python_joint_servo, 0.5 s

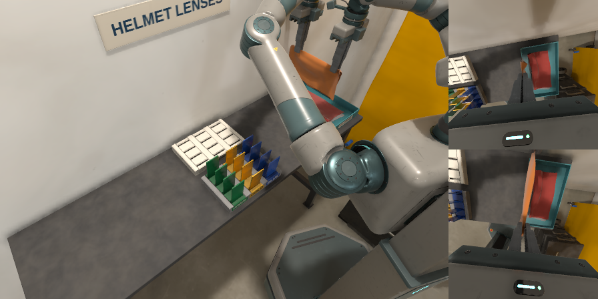R joints 115 17 -82 100 -63 100 -116, 501 -6 282, 0 0 -100, 39 -92 0, 8. L joints 114 15 -90 70 -70 104 -100, 661 63 281, -2 1 -100, 39 -92 -1, 2. Torso joints 591. Base. Camera -226 613 829, 63 -18 -76, -26 -97 1
right.servo_j([2.009, 0.295, -1.427, 1.741, -1.107, 1.748, -2.026])
right.gripper.move(0.008)
left.servo_j([1.982, 0.264, -1.570, 1.226, -1.221, 1.812, -1.737])
left.gripper.move(0.002)
torso.move(0.591)
base.move(0.000, 0.000, 0.000)

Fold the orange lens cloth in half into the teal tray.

right.servo_j([2.009, 0.293, -1.427, 1.740, -1.107, 1.748, -2.025])
right.gripper.move(0.004)
left.servo_j([1.982, 0.266, -1.569, 1.228, -1.221, 1.811, -1.736])
base.move(0.022, -0.043, 0.000)
